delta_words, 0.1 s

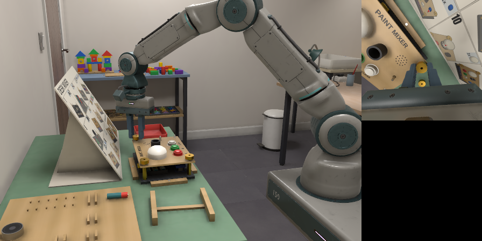R -140 347 1000, 0 100 0, -95 0 31, 23. Base. Camera 423, 0 29 96, 100 0 0

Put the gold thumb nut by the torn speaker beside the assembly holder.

R right 0 ccw 30 close 23 B500500500
